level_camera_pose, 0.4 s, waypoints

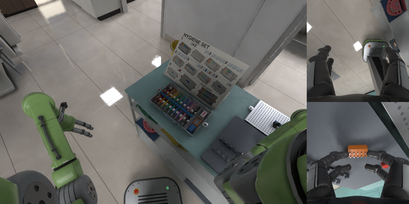R 571 745 177, -2 97 -24, 100 0 -7, 38, tips 18 -27 131, 18 27 131, -18 24 131, -18 -24 131. L -368 652 245, 0 100 0, 100 0 10, 126, tips 18 74 147, 18 -74 147, -18 -74 147, -18 74 147. Base. Head -6 57. Camera 1639, 0 84 54, 100 0 0
R643686294498597476600500493038t500500500i500500500m500500500r500500500 L408663311500600500600500510126t500500500i500500500m500500500r500500500 B500500500 E500500

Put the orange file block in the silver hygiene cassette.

R643686294498597475600500493021t500504499i500493497m500495498r500505498
